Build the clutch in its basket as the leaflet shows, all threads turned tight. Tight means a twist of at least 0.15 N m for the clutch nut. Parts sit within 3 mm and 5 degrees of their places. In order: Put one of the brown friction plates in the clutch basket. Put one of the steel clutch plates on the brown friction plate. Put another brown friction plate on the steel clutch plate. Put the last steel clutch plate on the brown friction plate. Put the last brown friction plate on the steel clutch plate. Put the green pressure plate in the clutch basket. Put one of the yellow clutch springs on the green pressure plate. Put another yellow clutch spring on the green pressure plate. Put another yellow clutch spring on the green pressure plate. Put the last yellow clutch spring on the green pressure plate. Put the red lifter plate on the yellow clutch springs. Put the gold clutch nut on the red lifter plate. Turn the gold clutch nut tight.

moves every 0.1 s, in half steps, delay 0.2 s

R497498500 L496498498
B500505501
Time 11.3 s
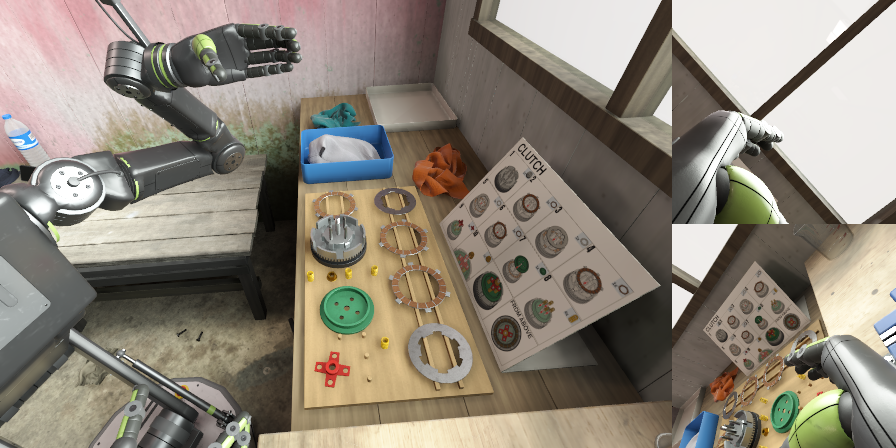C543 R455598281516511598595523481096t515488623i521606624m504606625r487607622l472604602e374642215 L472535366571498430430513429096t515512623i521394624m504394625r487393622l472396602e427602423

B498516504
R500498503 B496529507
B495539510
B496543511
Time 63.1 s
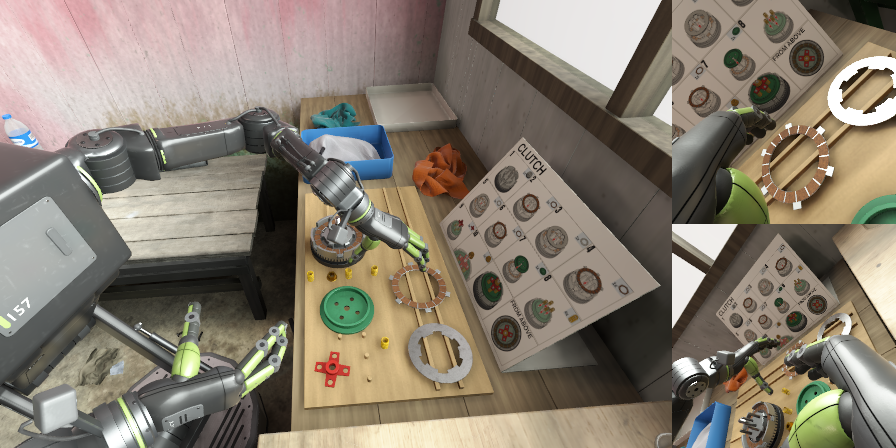C543 R462598308512512599596523485096t515488623i521606624m504606625r487607622l472604602e384642239 L523640358500600500401500515096t515526615i521380615m504380617r488379613l472385594e455594423

L551524423500512497500
L551524423500514497500
L547522428500512497500
L541520436500510497500
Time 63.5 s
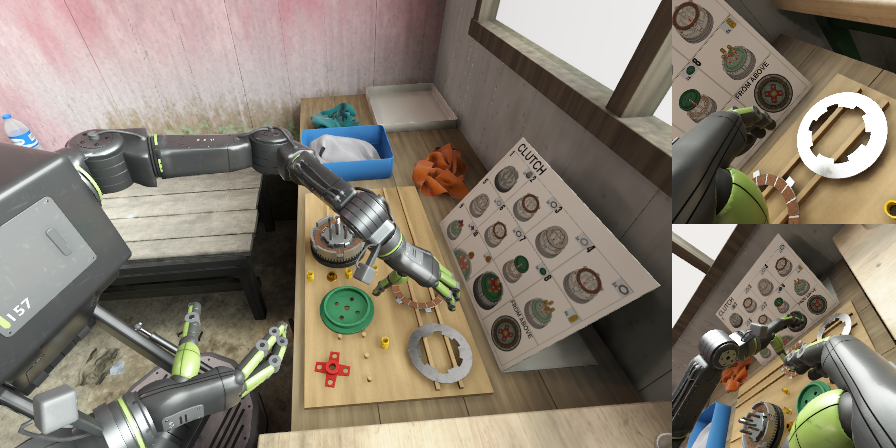C543 R462598308512511599596523485096t515488623i521606624m504606625r487607622l472604602e384642239 L536647338500600500404500527096t515526615i521380615m504380617r488379613l472385594e462597403

L532514451500508497500
L524508465499506498500
L512502483
hold
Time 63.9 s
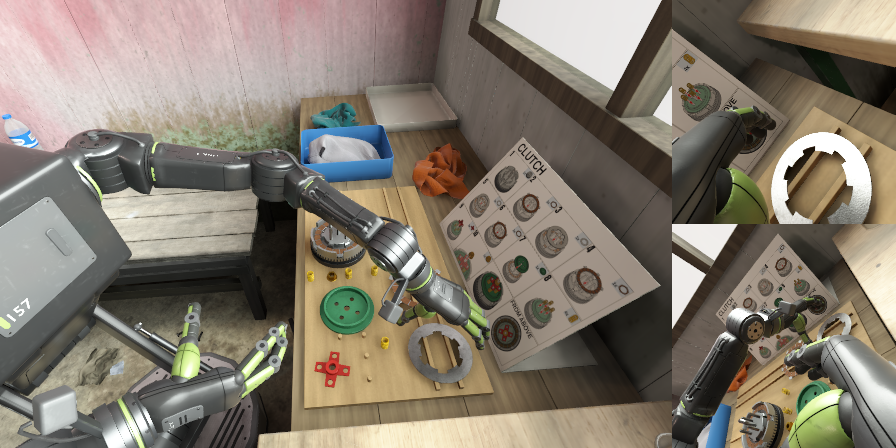C543 R462598308512511599596523485096t515488623i521606624m504606625r487607622l472604602e384642239 L543650327500600500405500533096t515526615i521380615m504380617r488379613l472385594e464598387

L498498501
L498498501
hold
L497500500
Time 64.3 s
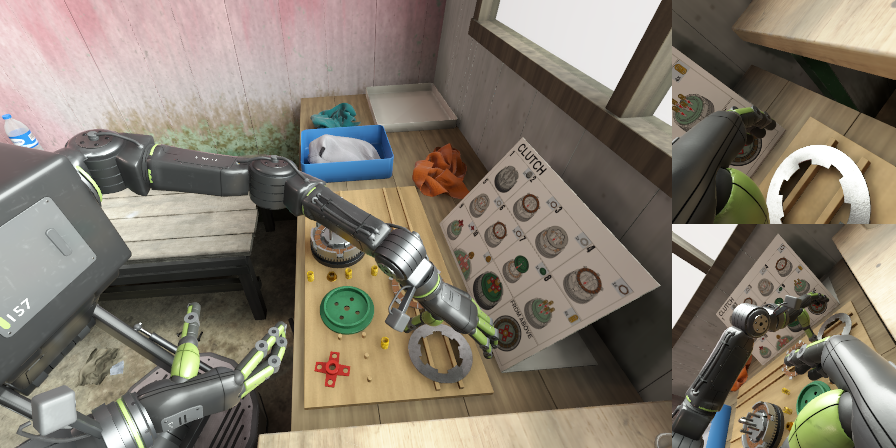C543 R462598308512511599596523485096t515488623i521606624m504606625r487607622l472604602e384642239 L544651326501600500406501533096t515526615i521380615m504380617r488379613l472385594e464598385

L496518501500502500500
L496536501500504500500
L497542503
L497538503
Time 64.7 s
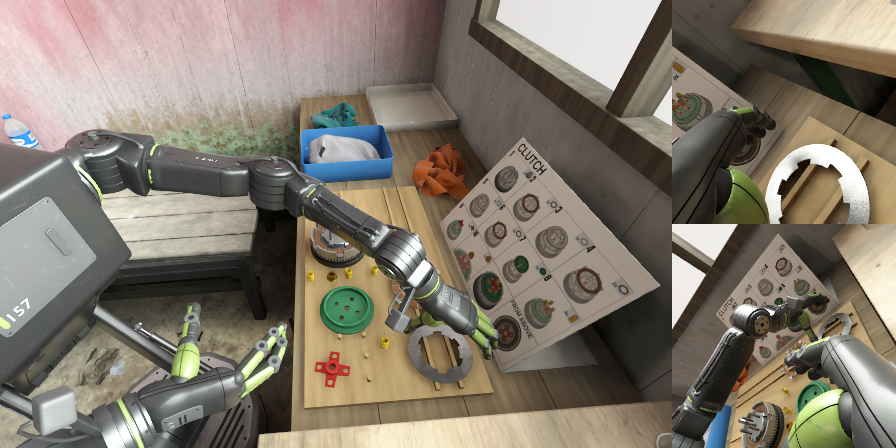C543 R462598308512511599596523485096t515488623i521606624m504606625r487607622l472604602e384642239 L544654326501600500406501534096t515526615i521380615m504380617r488379613l472385594e463601385

L497530503
L497520500
L498510501
hold
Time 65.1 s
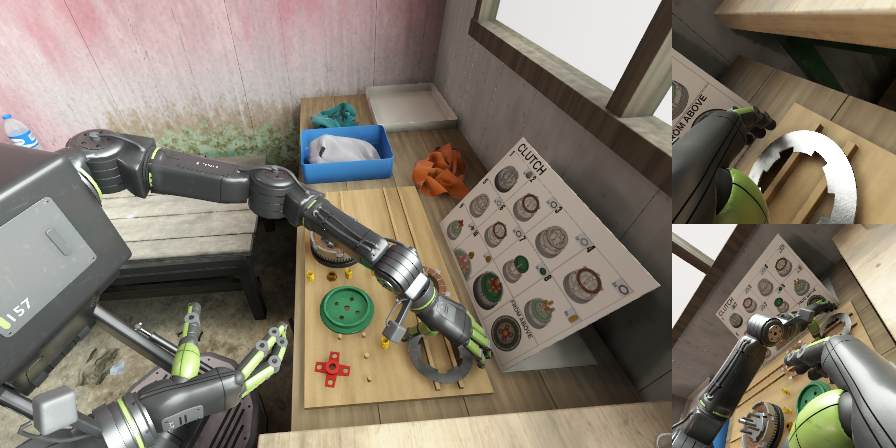C543 R462598308512511599596523485096t515488623i521606624m504606625r487607622l472604602e384642239 L544662326501600499406501535096t515526615i521380615m504380617r488379613l472385594e462604383

hold
hold
Lt500496503i500505504m500505504r500505504l500505504
Lt500495503
Li500506504m500506504r500506504
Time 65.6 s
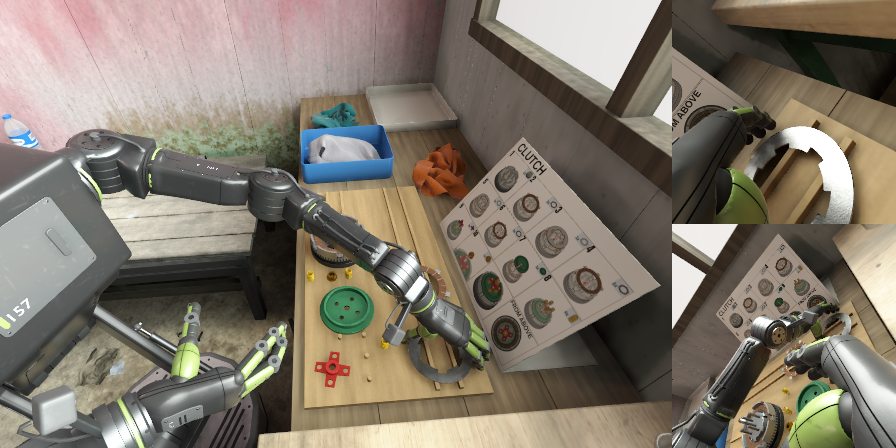C543 R462598308512511599596523485096t515488623i521606624m504606625r487607622l472604602e384642239 L544663326501600499406501535096t515526615i521381616m504380617r488380614l472386595e462604383

Lt500497502i500505503m500505503r500505503
Lt500499500i500503501m500502500l499499499
Lt500497501i500504502m500501500r500505503l499502501
Lt500493502i500505502m500502500r500504502
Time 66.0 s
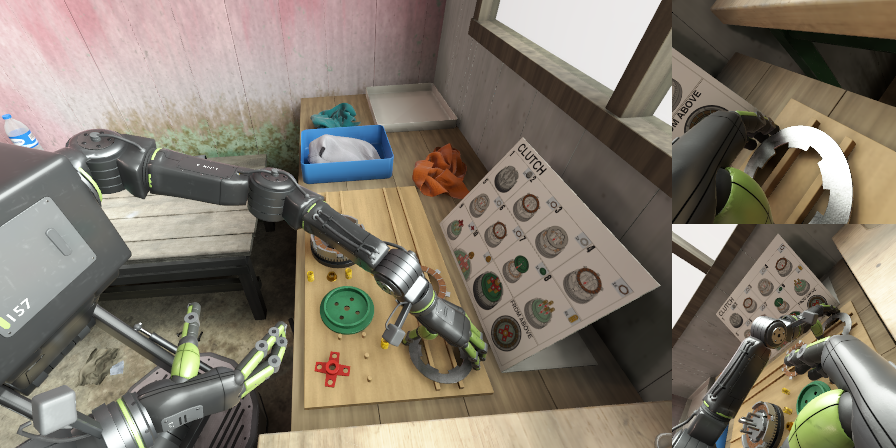C543 R462598308512511599596523485096t515488623i521606624m504606625r487607622l472604602e384642239 L544663326501600499406501535096t515522618i521387620m504387622r488387619l473392600e462604383

Li500505502
Lt500493503i500508503m500504502r500504501l499500500
L497498500498502501500t500493502r500503501
L497500500i499510504m500505502r500503501
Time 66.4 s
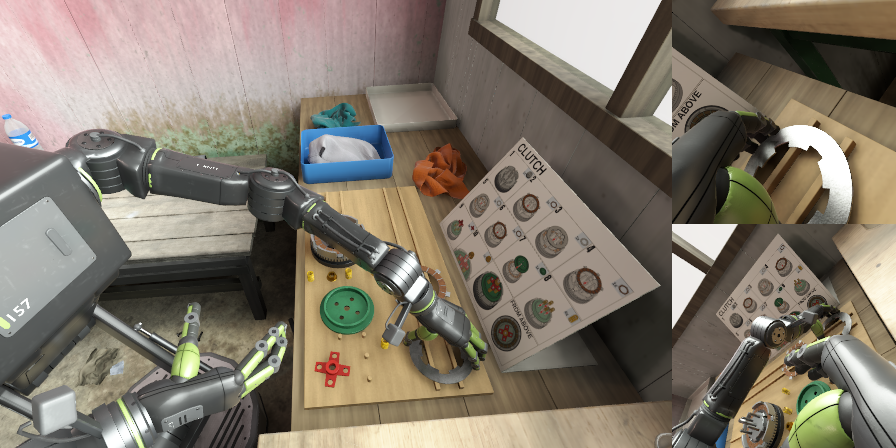C543 R462598308512511599596523485096t515488623i521606624m504606625r487607622l472604602e384642239 L544663326501600499406501535096t515518619i521387620m504387621r488391621l473397603e462604383

L496506501500500500500r500501500
L496508501t499495501i499508503
Lt498497501i500508503m500504501
Lt498498501m500503501r501500500
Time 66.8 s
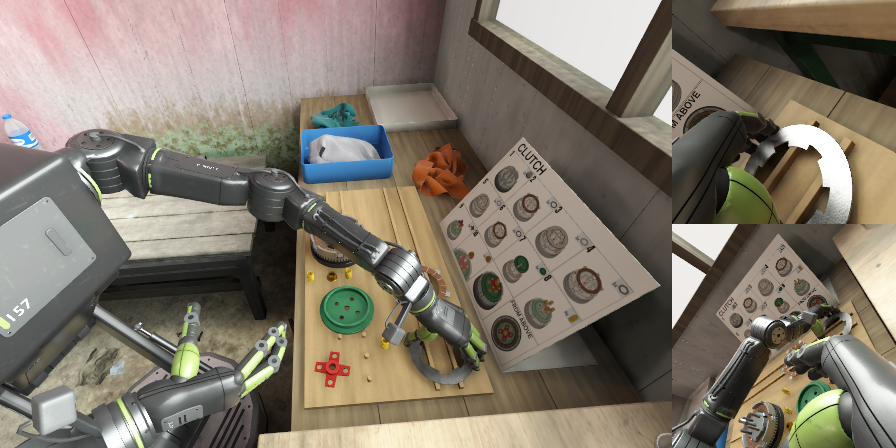C543 R462598308512511599596523485096t515488623i521606624m504606625r487607622l472604602e384642239 L544663326501600498406501535096t516518619i521387620m504388622r487392621l472398604e462605383

Li500507503
Lr500499500
Lm500502500l499498499
Ll498499499
hold
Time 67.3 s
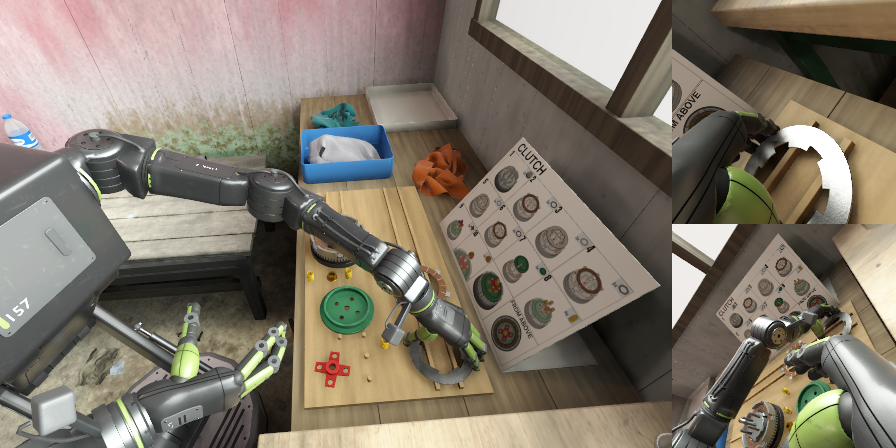C543 R462598308512511599596523485096t515488623i521606624m504606625r487607622l472604602e384642239 L544663326501600498406502535096t514519619i521387621m504388622r488391620l472398603e462605383

Lt500497501l498499499
Li500506502l498496498
Ll499496498
Ll499496497
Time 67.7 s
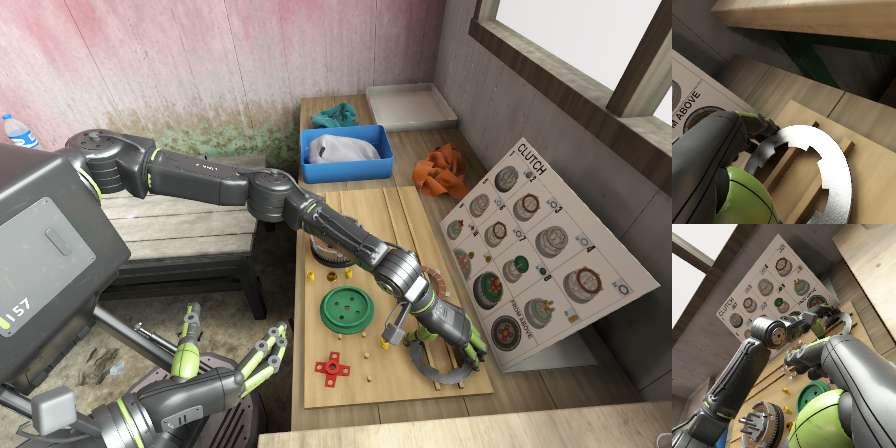C543 R462598308512511599596523485096t515488623i521606624m504606625r487607622l472604602e384642239 L544663326501600498406502535096t515519619i521387621m504388622r488391620l469394601e462605383

hold
hold
hold
L497500503
L497492503
